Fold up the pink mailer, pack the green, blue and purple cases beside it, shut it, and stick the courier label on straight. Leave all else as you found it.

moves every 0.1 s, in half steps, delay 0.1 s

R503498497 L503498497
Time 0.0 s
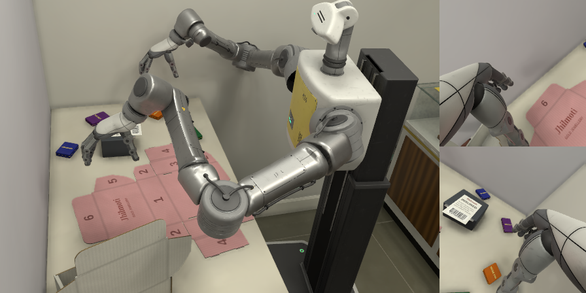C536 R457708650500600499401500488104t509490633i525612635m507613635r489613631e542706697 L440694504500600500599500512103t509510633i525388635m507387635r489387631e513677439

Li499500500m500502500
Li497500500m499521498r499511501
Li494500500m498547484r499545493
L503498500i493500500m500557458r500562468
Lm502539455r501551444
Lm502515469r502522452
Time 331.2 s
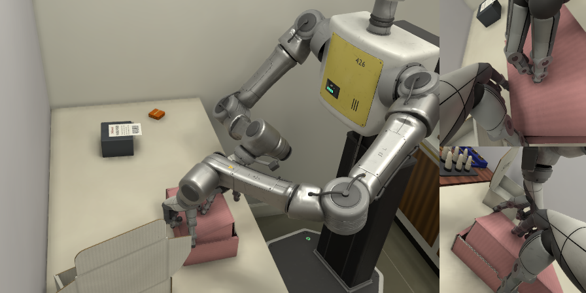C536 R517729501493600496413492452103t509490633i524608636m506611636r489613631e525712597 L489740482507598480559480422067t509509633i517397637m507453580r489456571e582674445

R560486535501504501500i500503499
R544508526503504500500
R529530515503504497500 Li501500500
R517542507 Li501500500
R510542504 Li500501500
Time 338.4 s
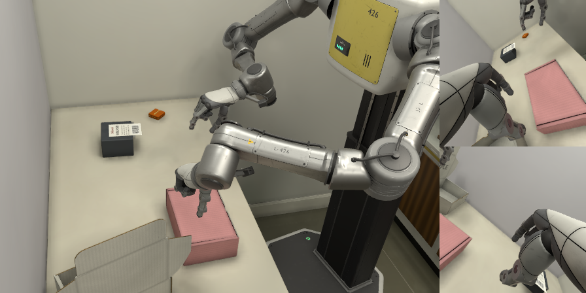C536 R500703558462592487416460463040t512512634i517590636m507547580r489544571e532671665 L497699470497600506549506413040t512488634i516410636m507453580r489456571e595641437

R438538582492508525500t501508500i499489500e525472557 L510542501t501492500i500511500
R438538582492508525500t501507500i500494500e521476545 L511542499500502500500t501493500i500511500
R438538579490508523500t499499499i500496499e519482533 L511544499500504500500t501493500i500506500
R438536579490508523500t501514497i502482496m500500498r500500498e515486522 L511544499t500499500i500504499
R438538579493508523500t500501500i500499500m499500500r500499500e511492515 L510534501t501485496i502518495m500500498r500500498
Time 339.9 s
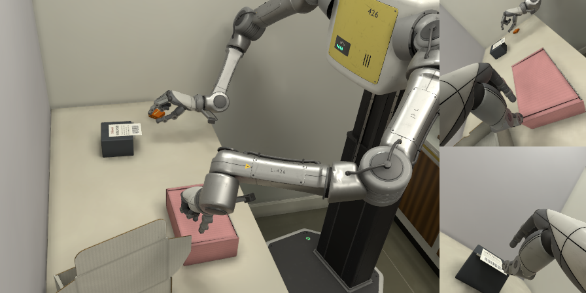C536 R457727609421559483442419488016t515528634i517574635m507547580r489543571e540663681 L500718469497600505545506411013t515470634i517429635m507453580r489457571e595649441

R503498497
hold
R503498497
hold
hold
R489520498
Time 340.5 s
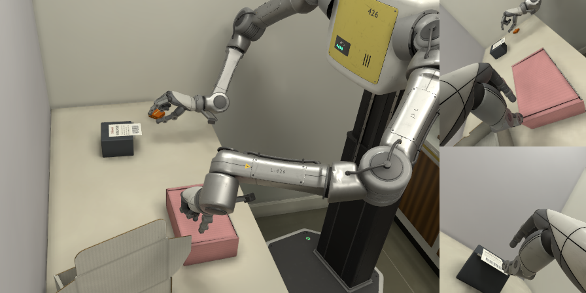C536 R457727608421559483442419488016t515528634i517574635m507547580r489543571e540664681 L500718470498600505545506411013t515470634i517429635m507453580r489457571e595649441

R473544495
R468546493
R468536493
R471522493
R473506495
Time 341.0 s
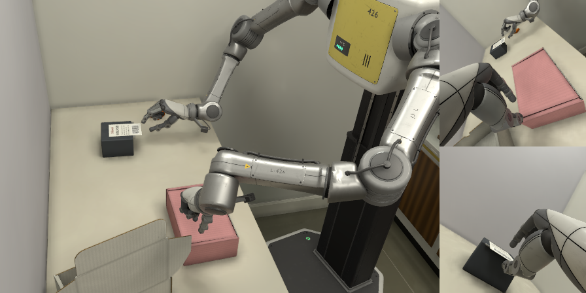C536 R450737607421559483443419488016t515528634i517574635m507547580r489543571e538669673 L500718469498600505545505411013t515470634i517429635m507453580r489457571e595649441

R474500496
R476498494
R486498495
hold
hold
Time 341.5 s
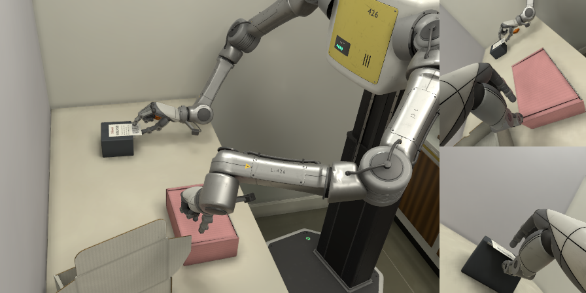C536 R443738606421559483442419488016t515528634i517574635m507547580r489543571e535670668 L500718469498600505545505411013t515470634i517429635m507453580r489457571e595649441

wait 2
Rt500503500i499498500
Rt501506500i500495500
Ri500495500
Rt501505500i501494500
Rt501504500i501495500
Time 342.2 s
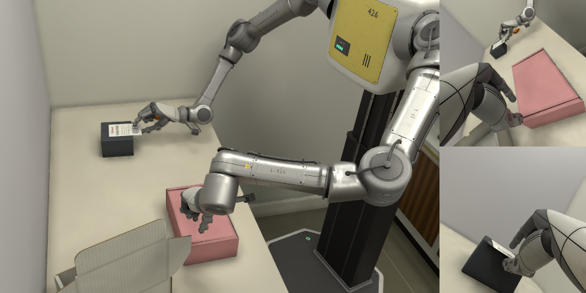C536 R443738606421559484442419488011t515532634i516571636m507547580r489543571e535670668 L500718469498600505545506411013t515470634i517429635m507453580r489457571e595649441

Rt500504500i500495500
Rt501504500i500495500
Rt501504500i500495500
Rt501504500i501494500
Rt501504500i501494500
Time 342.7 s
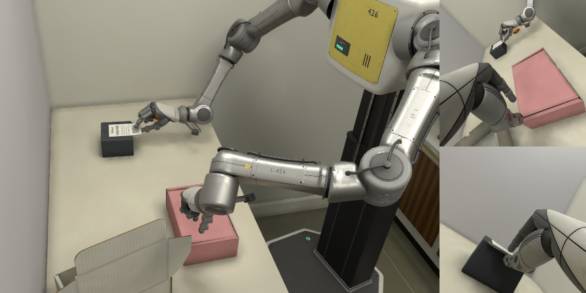C536 R443738606421559484442419488000t517539634i517562636m507547580r489543571e535670668 L500718469498600505545506411013t515470634i517429635m507453580r489457571e595649441

Rt501504500i501495499
Rt501505500i500499499
Rt501505498i501493498
Rt501512496i502485495m500500498r500500498
Rt502518492i504476490m500500496r500500497
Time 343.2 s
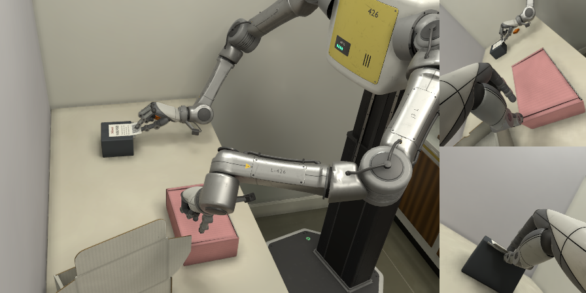C536 R444738606421559484442419488000t517542635i518559636m507547580r489543571e535670669 L500718469497600505545506411013t515470634i517429635m507453580r489457571e595649441

Rt502521491i505476489r500500497
R503498500t502520492m500500497r500500497
R506492500500500500500t501520492i504477490m500500497r500500497
R510482501t501519492m500500497r500500497
R516474500t501519492m500500497r500501497
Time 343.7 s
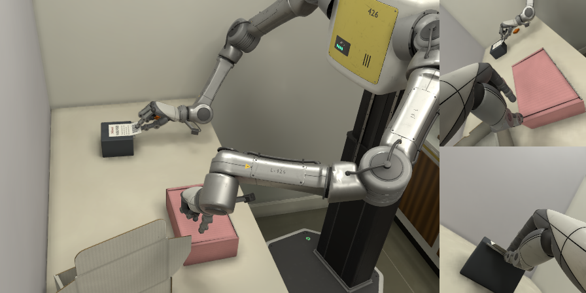C536 R443737606421559483443419488000t517544634i518556636m507547575r489544567e535670669 L500718469498600505545506411013t515470634i517429635m507453580r489457571e595649441

R520466502t501518492m500500497r500501497
R517456505t501517493m500500497r500501497e497476524
R517450502t501517493m500500497r500501497
R514442502t501517493m500501497
R514434502t501517493r500501499 L501498499
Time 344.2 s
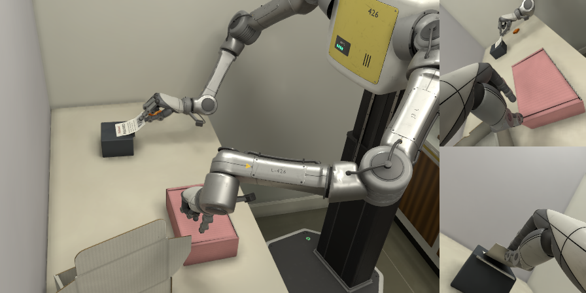C536 R447727606421559484442419488000t518545633i519556636m507547570r489545562e536665676 L500718470497600505545506411013t515470634i517429635m507453580r489457571e595649441

R514426502t501517493m500501499r500501499
R513426501t501517493
R510454501t501517493
R504484498t501517493
Rt501517493
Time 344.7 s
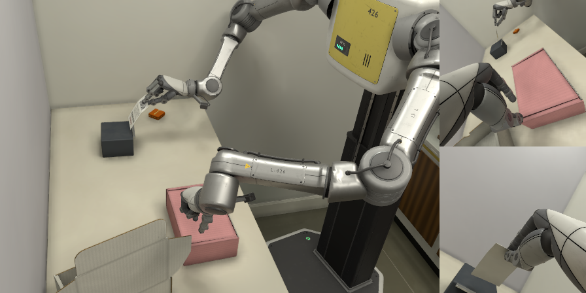C536 R450711607421559484442419488000t518545633i519556636m507548568r489546560e537656685 L500718469498600505545506411013t515470634i517429635m507453580r489457571e595649441

Rt501517493
R507498493t501517493e493500493 L504500498
R527496460t501517493e493516483 L505508494500510500500
R545496425500498500500t501517493e498538469 L505516491500520500500
R554500406501498499500t501517493e502550459 L504510496500516500500
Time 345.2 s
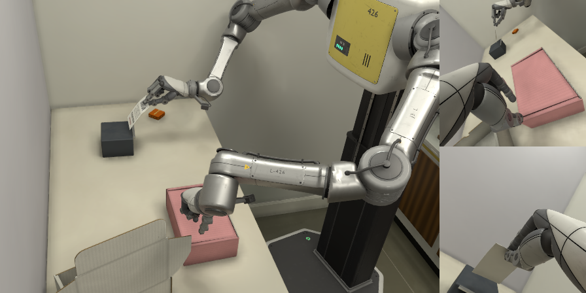C536 R452711603421559483443419488000t518545633i519556636m507548568r489546560e536657683 L500719469498600505543505410013t515470634i517429635m507453580r489457571e594649441

R555500405501498499500t501517493e501552453
R555498405t501517493e503552449
R555496405499496499500t501517493e502552443
R557498406500496497500t501517493e502550440
R555500407501496499500t501517493e505548435
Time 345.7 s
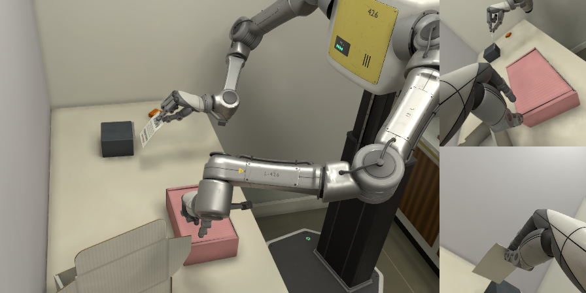C536 R467711578422560482441420486000t518545633i519556636m507548568r489546560e537671671 L501720468498600505536505407013t515470634i517429635m507453580r489457571e592649443

R554498406t501517493e506546430
R555498405500496497500t501517493e507546426
R555498407t501517493e508544424
R555498407t501517493e509540420 L503498500
R555498407501498499500t501517493e512536417
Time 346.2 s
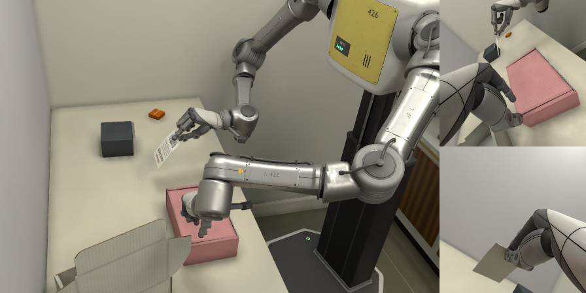C536 R482711552424562480440421484000t518545633i519556636m507548568r489546560e540684652 L501720468498600505536505407013t515470634i517429635m507453580r489457571e592649443

R554498409501496499500t501517493e515530417
R555498407t501517493i503477489e516526413
R555498407500496497500t501516493e517524411
R554498409t501516493e520520411
R554498409t502517493e523514408
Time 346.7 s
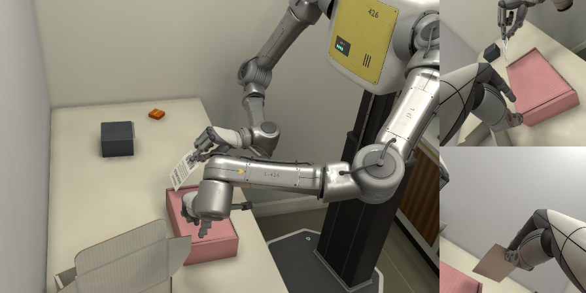C536 R495711529425562479440422483000t518545633i519555636m507548568r489546560e545693629 L501720468498600505536505407013t515470634i517429635m507453580r489457571e592649443

R555498407500496497500t502517493i503478490e526510408
R551498415t502517493e525506415
R531498450t502517493
R510498485t502518493i504479490
Rt502518493
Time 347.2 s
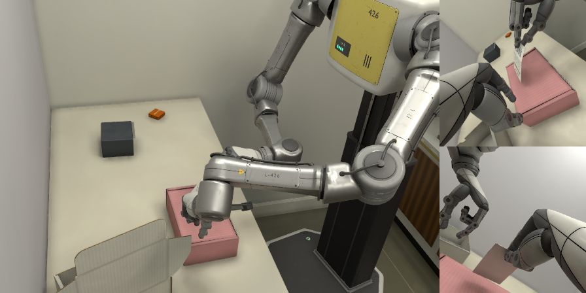C536 R509711504426564478439423481000t518544633i518555635m507548568r489546560e552695607 L501720468498600505536505407013t515470634i517429635m507453580r489457571e592649443

Rt502518493
Rt502518493
Rt502518493
R502498504t502518493
R500500506t502518493 L502498504
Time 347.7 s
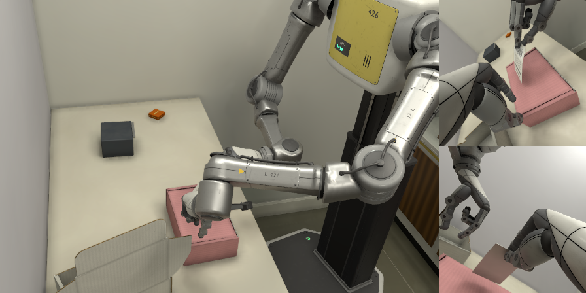C536 R510711504427564478439423481000t518544633i518555635m507548568r489546560e552695607 L501720468498600505536505407013t515470634i517429635m507453580r489457571e592649443

Rt502518493
Rt502518493
Rt502518493
Rt502518493
R494506500497502500500t502517493
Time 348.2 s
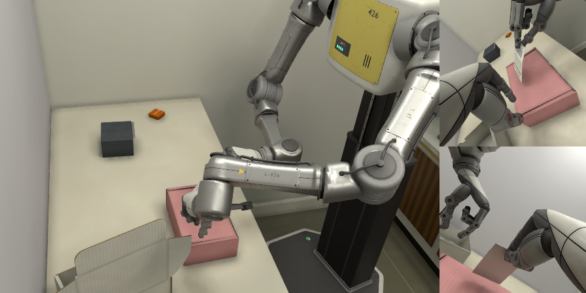C536 R510711504427564478439423481000t518544633i518555635m507548568r489546560e552695607 L501720468498600505536505407013t515470634i517429635m507453580r489457571e592649443

R484522497493506499500t502517493
R487534497491508498500t502518493
R501538501t502518493
R516538506499502499500t502517493
R522538509t502517493i504478490
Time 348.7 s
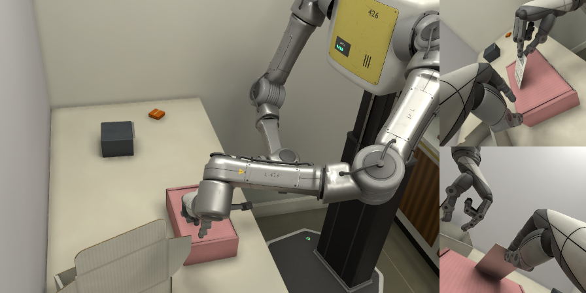C536 R508719503426564478437423487000t518544633i518555635m507548568r489546560e554696605 L501721468498600505536505407013t515470634i517429635m507453580r489457571e592649443

R522538509t502517493 L500498524
R517536507t502517493 L495502560500502500500
R510534506t502517494 L491504583497504500500
R507534507t502517494 L490504590497504500500
R506526505t502518493 L490504593e473510527
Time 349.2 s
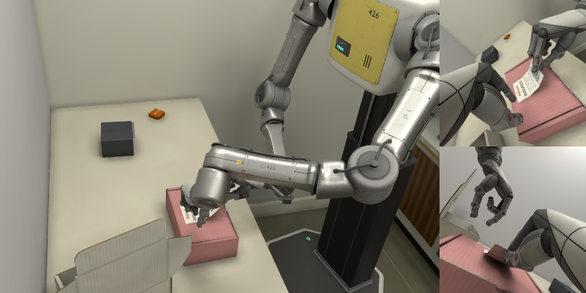C536 R512730504426564478437423487000t518544634i518555635m507548568r489546560e558697604 L499721481498600504535504406013t515470634i517429635m507453580r489457571e590651445

Rt502518493 L491504591500502500500
Rt502518493 L495510575
Rt501518493 L502524552500502500500
Rt501518493 L506536532
Rt501518493 L511544515
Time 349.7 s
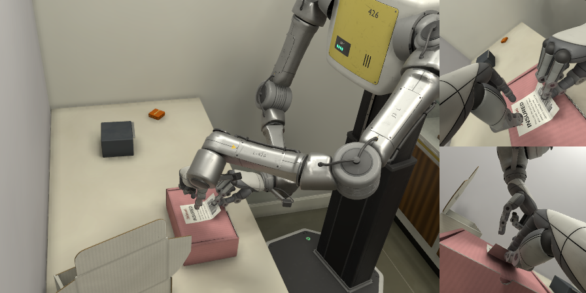C536 R513732505427564478437424487000t518544634i518555635m507548568r489546560e560697603 L497726500499600504533504406013t515470634i517429635m507453580r489457571e585655452

Rt501518493 L509536505
Rt501517493 L507518501
Rt501517493
Rt501518493 L501498501
Rt501517493
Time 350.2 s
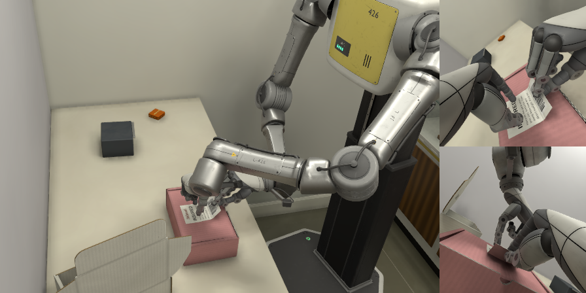C536 R513732505427564478437424487000t518544634i518555635m507548568r489546560e560697604 L499732501499600504533504406013t515470634i517429635m507453580r489457571e586659455

Rt501517493 L503504503
Rt501517493 L507516504
Rt501517493 L509524505
Rt501517493 L507524504
Rt501518493 L504518501
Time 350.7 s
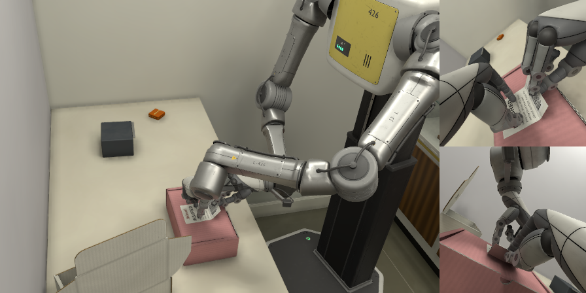C536 R513732505427564478437424487000t517544634i518554635m507548568r489546560e560697604 L499735501499600504533504406013t515470634i517429635m507453580r489457571e586660456

Rt502518493 L504518501
Rt502518493
Rt502519493i504479490
Rt502519493 L504516504
Rt501510497i502489496
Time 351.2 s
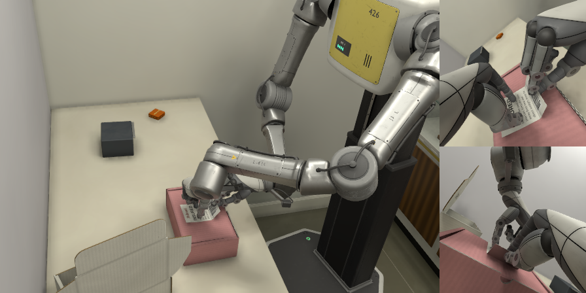C536 R512733505427564478437424487000t517543634i518554635m507548568r489546560e559697603 L499736501499600503533503406012t515469634i517429635m507453580r489457571e586660456

Rt500500499i501500500
Rt500500499i500501500 Lt500501501
Rt500500499
Rt500501500i499502500
Rt500501500
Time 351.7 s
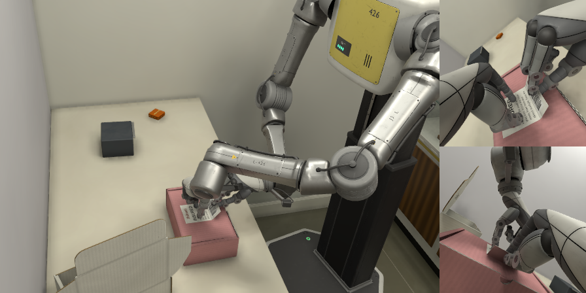C536 R513732505427564478437424487000t517540634i518555635m507548568r489546560e559697603 L499736501499600503533503406013t515470634i517429635m507453580r489457571e586660456

Rt499497499i499506500m500500501r500500501
Rt499494499i499509500m500500502r500498505
Rt499494499i499509500m500499507r500499506
Rm500499504r500499506
Rt500499500m500499507r500499506 Lt500501501
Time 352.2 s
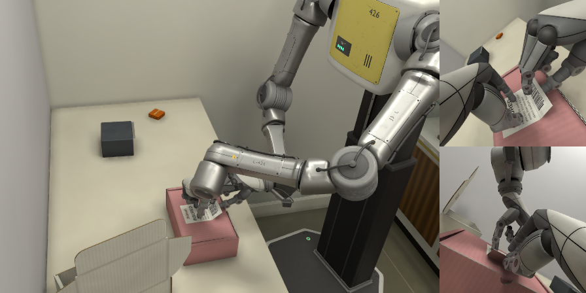C536 R513732505427564478437423487008t515532634i517564635m507548573r489545565e559697603 L499736501499600503533503406013t515470634i517429635m507453580r489457571e586660456

Rm500499506
Rr500499503
Rt500501500
R507498504t501502500m500501501
R517498507500500497500e502502504
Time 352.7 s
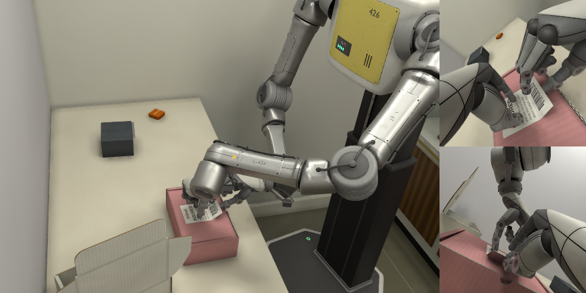C536 R513732505427564478437423487009t515531634i517566635m507547579r489543571e559697603 L499736501499600503533503406013t515470634i517429635m507453580r489457571e586660456

R527496508t501503499
R533494511500500497500
R538492512501498496500t501503499
R538492512501498496500 Lt499507502
R538482523500500494500t501503499 Lt498509502
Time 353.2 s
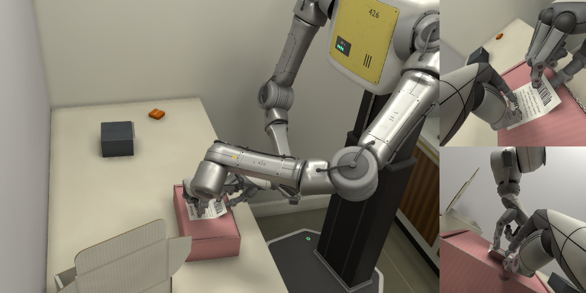C536 R519732507428566478435425487008t516532635i517566635m507547580r489543571e561698606 L500736502499600503533503406006t516463633i517429635m507453580r489457571e586660456

R538466542501500493500 Lt498511502
R524460564502500491500t500501500 L496514496t498513503
R495468578502500489500e487498582 L485510492t497515503i499500500
R474476587505500486500t500501501e477492589 L472508489t497516503
R463482593505500486500e477486595 L462508485t497516502
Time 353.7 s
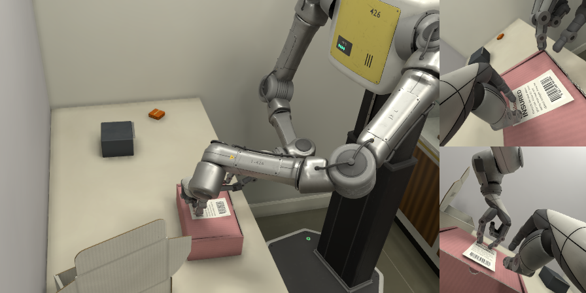C536 R523725522434572479429431485006t516535634i517566635m507547580r489543571e563700620 L498736501499600504533504406008t516465634i516429635m507453580r489457571e585660457

R460482593503500484500e479482596
R462482594503500484500e479476593 L513510501t498513502
R473484572504500490500 L542512507
R491490532 L555512511
L557514511t499505500e539512474
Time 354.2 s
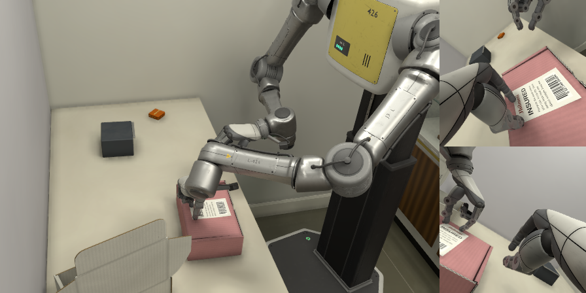C536 R514721544444581481421441483004t516536635i517566635m507547580r489543571e557695645 L496735501499600503533503406019t514476635i516429635m507453580r489457571e584660458

L555514511t500501500
L553514512t500498500
R500500500 L553514515t501496500
L549516514t501494499
L540518512t501493499
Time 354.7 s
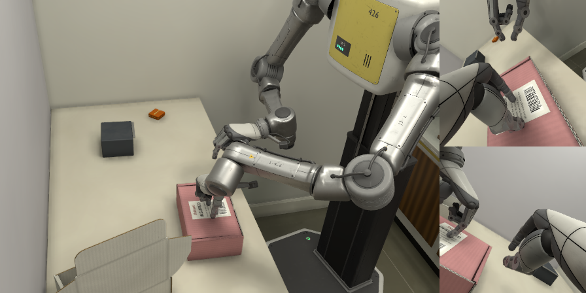C536 R514721544444581481421441483004t516536635i517566635m507547580r489543571e557694646 L510736504498600502532503405021t514478635i516429635m507453580r489457571e594661450

L530504508t501493499
L517476505t501493500
L508452488504496501500i500502500
L511444464503492503500t501492498i502509498m500500498r500500498
L519450442503486500500t500501500i500499500m499500500r501500500
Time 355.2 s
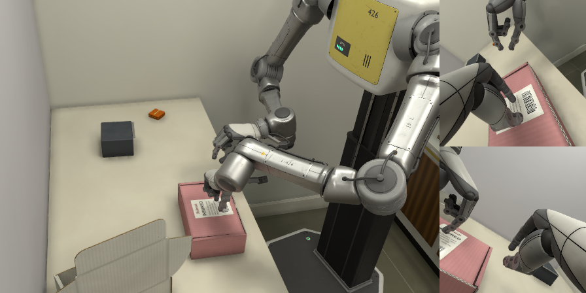C536 R514721544444581481421441483004t516536635i517566635m507547580r489543571e557694646 L515730503498600504534504406011t515469635i516430635m507453580r489457571e599661446

L527454425503480500500i500497501m500500501r500500501
L529456413503478500500i499495501m500500501r500500501
L529458410503478500500
L527458412503478503500
L529460413501478501500
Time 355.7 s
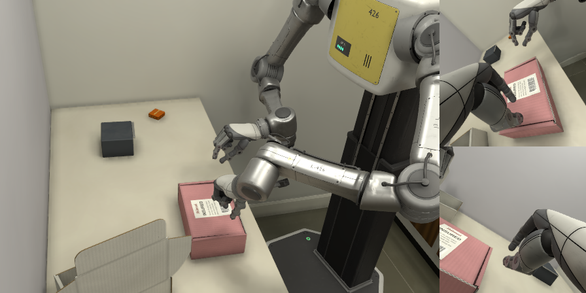C536 R514721544444581481421441483004t516536635i517566635m507547580r489543571e557694646 L521717481496600506551507415013t515470635i517429635m507453581r489457571e614653434

L530460412503476500500e555458466
L527458412501476501500
L521466434501484501500
L511484470500492500500
hold
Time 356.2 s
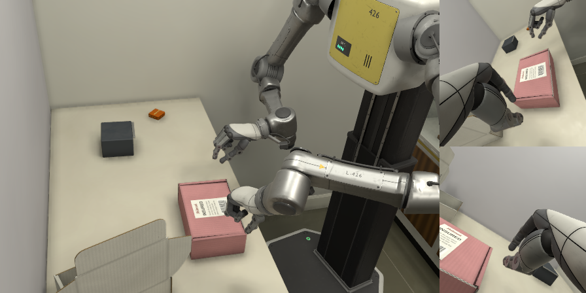C536 R514721544444581481421441483004t516536635i517566635m507547580r489543571e557694646 L528708461494600506566509425013t515470635i517429635m507453581r489457571e630643425

hold
hold
hold
hold
hold
L502498504
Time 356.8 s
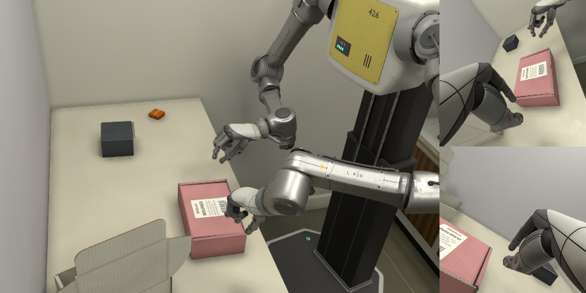C536 R514721544444581481421441483004t516536635i517566635m507547580r489543571e557694646 L528708460494600506567509426013t515470635i517429635m507453581r489457571e631642425

hold
hold
hold
R489512482504488493500 L481512537500512500500
R478524465510476485500 L460524572499522499500
R472530459512470484500 L449528585497524497500
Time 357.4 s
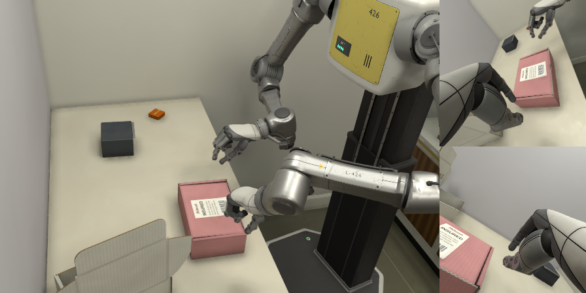C536 R514721544445581481421442481004t516536635i517566635m507547580r489543571e555694646 L528708461494600506566508425013t515470635i517429635m507453581r489457571e628644426

R471530461512470484500e441476488 L449528585499524499500
R478528465510476485500e447478485 L453526586497524500500
R485524471506480490500 L456524583497524500500
R495522482502488494500 L457526582497524500500
R498524493 L456528583497524500500
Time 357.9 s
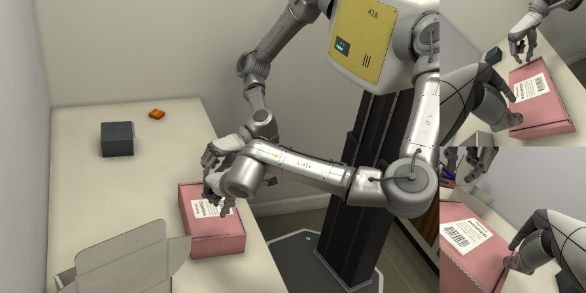C536 R508730532461590479421456457004t516536635i517566635m507547580r489543571e543689642 L514717483497600506547506412013t515470635i517429635m507453581r489457571e606652437

R500522497 L455526581497524500500
R500522500 L459528573497522500500
R501514499t500499500 L468536549499514501500
L480544522500506500500
Rt499494501 L489546504
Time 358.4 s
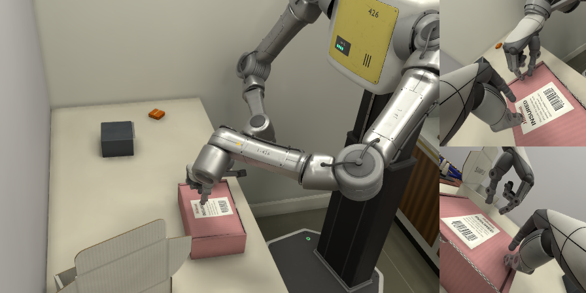C536 R507735531463590478422457454000t517540633i517566635m507547580r489543571e544690641 L501726505499600504526504404013t515470635i517429635m507453581r489457571e586657453

Rt499493501 L493544496
Rt499492502 L497534497
Rt499491502 L503524500e495504509
Rt498490503 L516512500
L530512505
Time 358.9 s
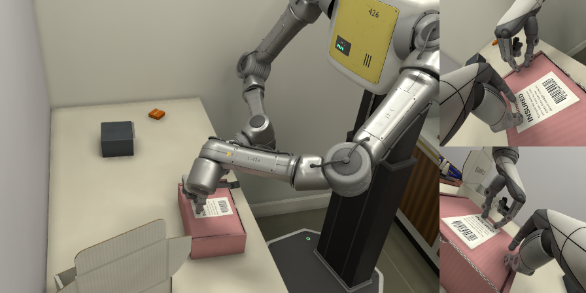C536 R507735530463590478422457454001t517540633i517566635m507547580r489543571e543690641 L499735505499600504525504403013t515470634i517429635m507453581r489457571e583660459

Rt498489503 L542510507
Rt498488503 L547510507t500501500
Rt498487503 L547510507
L546510509
Rt498486503 L546510509
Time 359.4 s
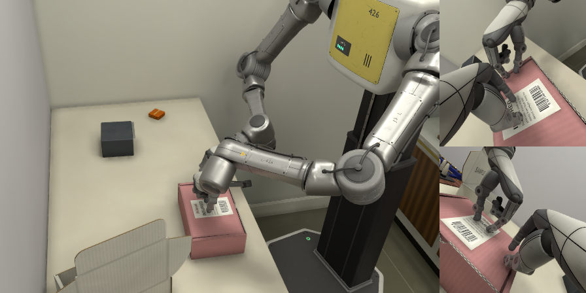C536 R507735530463590478422457454001t517539634i517566635m507547580r489543571e543690641 L508736507499600503525504403011t516468634i517429635m507453581r489457571e590661453

L547510507t500503501
Rt498485503 L547510507
L546510509t499504501
Rt497485502 L539514508
Rt497484502 L527514505
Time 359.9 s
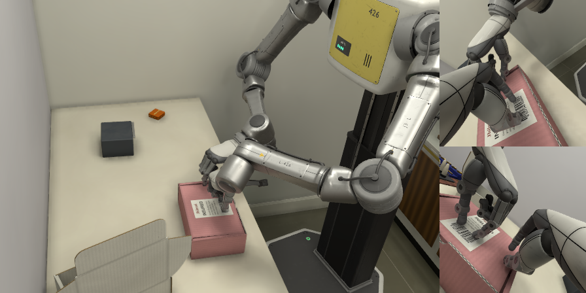C536 R507735530463590478422457454002t517538634i517566635m507547580r489543571e543690641 L517736509498600503525504403011t516468634i517429635m507453581r489457571e599663449

L517516502t499504501
Rt497483503 L511514499
Lt499504502
Rt497483503 L508514499t499505502
R501508501t496479502i499503500 L508510499t499508502i500497500
R505486507t495474502i499506501 L507490498t498513501i500494500
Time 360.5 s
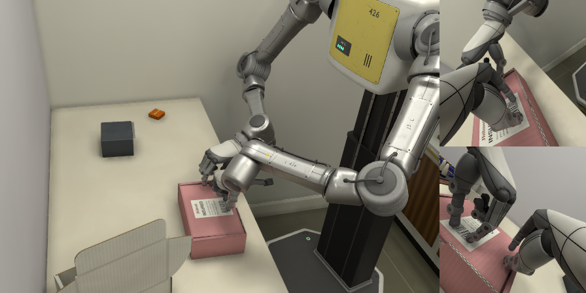C536 R507735530463590478422457454003t516537634i517566635m507547580r489543571e543690640 L521736510499600503525503403011t515468634i517429635m507453581r489457571e601664448

R508460518t495469501i500509501e490490518 L505464494t497517500i500491500
R514444539501504501500t496473498i500511500e492484536 L506444476501494501500t498515499i500490500
R519438560500506500500t499495498i500511499e503484548 L514442454501488501500t499508499i500489500
R524440575500508500500t501505499i500511499e511482560 L521450434503482503500t499505499i499489500
R525440581501510501500t502509500i500507500e515482564 L523456416504478501500
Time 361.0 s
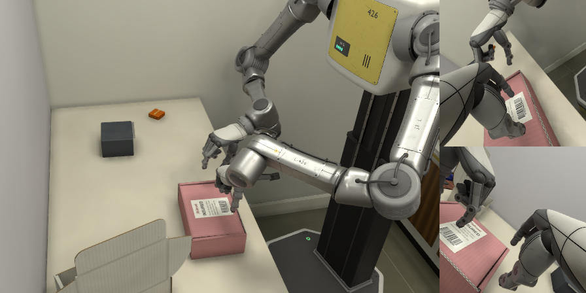C536 R510723540463591479421458456040t512507634i516581635m507548580r489543571e543687648 L523726503498600504531505405038t512488634i517414635m507453580r489457571e605659442

R523442582501510501500t501506500e517480563 L523458408503478500500i500497500
R520448577500510500500e518480558 L523460408503478500500
R513468549e511486533 L520460411501478501500
R505488518 L521460409501476501500
R503498503501502501500 L521460409503476500500
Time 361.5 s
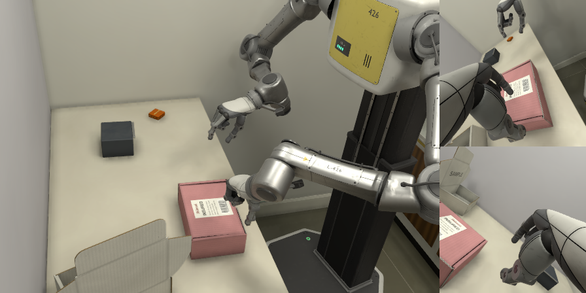C536 R514711557462591481418458461035t513515634i516586635m507548580r489543571e547682664 L529714478495600506551507414042t512490634i516409635m507453580r489457571e622650430

L520462417503480500500e544458475
L514476448500488500500
hold
hold
L499498504500500500500
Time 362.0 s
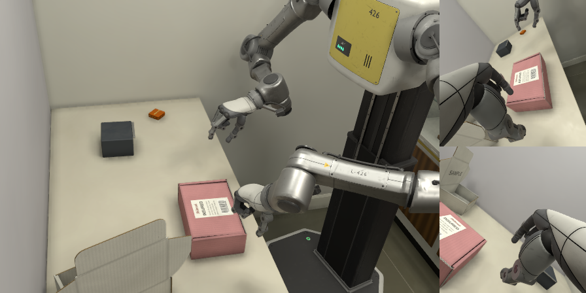C536 R514711557461591483418457462035t513515634i516586635m507548580r489543571e547682664 L532708464495600507561509421042t512490634i516409635m507453580r489457571e632642424

hold
hold
hold
hold
hold
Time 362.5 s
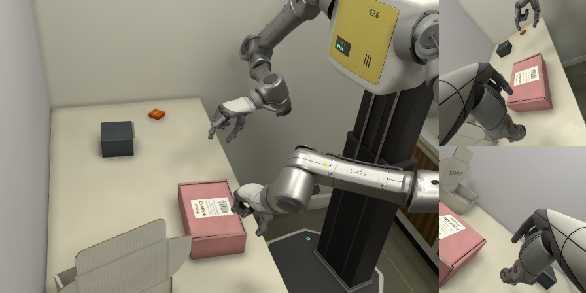C536 R514711557461591482418458462035t513515634i516586635m507548580r489543571e547682664 L532708464495600507561509421042t512490634i516409635m507453580r489457571e632642425

hold
hold
hold
hold
hold
